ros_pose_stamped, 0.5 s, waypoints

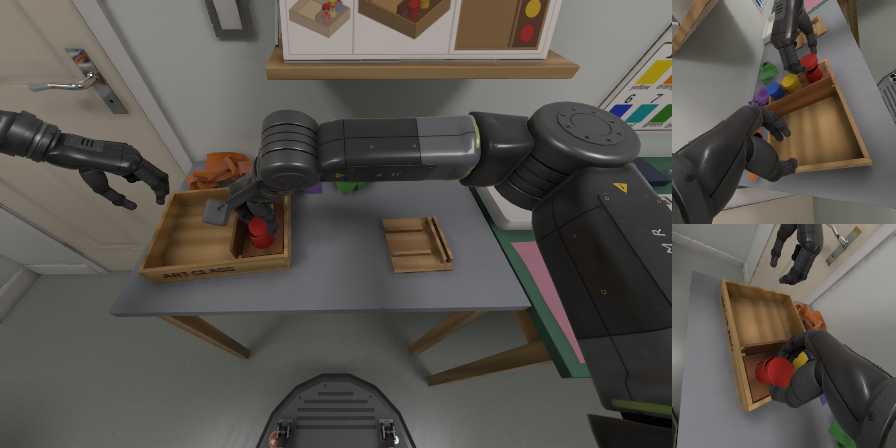R 443 148 113, 0 0 -100, 59 81 0, 43, tips 16 17 124, 24 75 125, 6 75 125, -11 43 56, -22 42 51. L 478 374 141, 0 0 -100, -42 91 0, 35, tips 15 -22 124, 24 -71 125, 6 -72 125, -10 -40 66, -22 -39 59. Base. Head 0 42. Camera 162 3 471, 62 0 -79, 0 -100 0
right_pose: {position: {x: 0.4435, y: 0.1483, z: 0.1127}, orientation: {x: -0.311, y: -0.951, z: -0.001, w: 0.001}}
right_gripper: {position: 0.0426}
right_thumb: {thumb_x: 0.0155, thumb_y: 0.0173, thumb_z: 0.1243}
right_index: {index_x: 0.0241, index_y: 0.0750, index_z: 0.1251}
right_middle: {middle_x: 0.0060, middle_y: 0.0749, middle_z: 0.1251}
right_ring: {ring_x: -0.0105, ring_y: 0.0427, ring_z: 0.0561}
right_little: {little_x: -0.0220, little_y: 0.0415, little_z: 0.0506}
left_pose: {position: {x: 0.4785, y: 0.3744, z: 0.1413}, orientation: {x: -0.215, y: 0.977, z: -0.001, w: 0.001}}
left_gripper: {position: 0.0350}
left_thumb: {thumb_x: 0.0145, thumb_y: -0.0217, thumb_z: 0.1244}
left_index: {index_x: 0.0239, index_y: -0.0715, index_z: 0.1250}
left_middle: {middle_x: 0.0061, middle_y: -0.0719, middle_z: 0.1254}
left_ring: {ring_x: -0.0101, ring_y: -0.0400, ring_z: 0.0660}
left_little: {little_x: -0.0217, little_y: -0.0394, little_z: 0.0593}
base: {forward: 0.0000, left: 0.0000, turn_left: 0.000}
head: {pan: -0.001, tilt: 0.732}

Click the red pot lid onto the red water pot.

right_pose: {position: {x: 0.4444, y: 0.1584, z: 0.1116}, orientation: {x: -0.302, y: -0.953, z: -0.004, w: 0.001}}
right_gripper: {position: 0.0277}
right_thumb: {thumb_x: 0.0174, thumb_y: 0.0384, thumb_z: 0.1202}
right_index: {index_x: 0.0227, index_y: 0.0647, index_z: 0.1234}
right_middle: {middle_x: 0.0060, middle_y: 0.0654, middle_z: 0.1225}
right_ring: {ring_x: -0.0108, ring_y: 0.0431, ring_z: 0.0560}
right_little: {little_x: -0.0217, little_y: 0.0415, little_z: 0.0506}
left_pose: {position: {x: 0.4783, y: 0.3740, z: 0.1415}, orientation: {x: -0.215, y: 0.977, z: -0.001, w: 0.001}}
left_gripper: {position: 0.0351}
left_thumb: {thumb_x: 0.0145, thumb_y: -0.0211, thumb_z: 0.1244}
left_ring: {ring_x: -0.0101, ring_y: -0.0401, ring_z: 0.0662}
left_little: {little_x: -0.0215, little_y: -0.0397, little_z: 0.0591}
base: {forward: 0.0000, left: 0.0001, turn_left: 0.000}
